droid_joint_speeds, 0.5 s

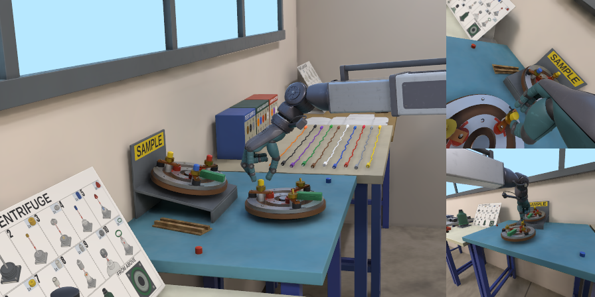R joints 23 85 146 29 -59 -52, 728 -187 949, 1 0 -100, 94 34 1, 25, tips 15 27 122, 24 67 123, 6 67 122, -8 31 78, -18 32 69. Torso joints 700. Base. Camera 369 1379 1369, 28 -94 -21, -96 -27 -4

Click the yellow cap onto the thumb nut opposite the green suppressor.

[0.00, 0.02, 0.005, -0.02, -0.04, 0.02, 0.75, 0.000, 0.003, 0.000, 0.000, -0.004, 0.000, 0.000, -0.005, 0.000, 0.000, 0.000, 0.000, 0.000, 0.000, 0.003, 0.000, 0.000, 0.000, 0.000]
